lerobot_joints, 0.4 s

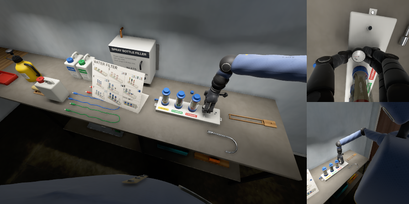R joints 89 34 -113 99 -66 -5 -31, 747 -186 68, 0 0 -100, -100 -7 0, 28, tips 0 -26 176, 15 24 178, -15 26 178. Torso joints 804. Base. Camera 130 15 832, 58 17 -80, 28 -96 -1
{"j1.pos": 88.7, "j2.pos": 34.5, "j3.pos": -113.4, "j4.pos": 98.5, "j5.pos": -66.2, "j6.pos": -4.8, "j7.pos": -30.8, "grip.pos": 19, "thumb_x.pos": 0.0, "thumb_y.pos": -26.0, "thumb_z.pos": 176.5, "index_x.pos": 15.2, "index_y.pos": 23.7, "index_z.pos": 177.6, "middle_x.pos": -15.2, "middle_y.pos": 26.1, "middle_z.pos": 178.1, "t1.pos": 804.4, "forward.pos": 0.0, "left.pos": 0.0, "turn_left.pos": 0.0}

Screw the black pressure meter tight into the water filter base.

{"j1.pos": 86.9, "j2.pos": 35.3, "j3.pos": -109.8, "j4.pos": 98.9, "j5.pos": -69.2, "j6.pos": -6.2, "j7.pos": 3.7, "grip.pos": 9, "thumb_x.pos": 0.0, "thumb_y.pos": -19.0, "thumb_z.pos": 174.4, "index_x.pos": 15.2, "index_y.pos": 18.5, "index_z.pos": 176.5, "middle_x.pos": -15.2, "middle_y.pos": 20.1, "middle_z.pos": 177.1, "t1.pos": 799.2, "forward.pos": -0.1, "left.pos": 0.0, "turn_left.pos": 0.0}
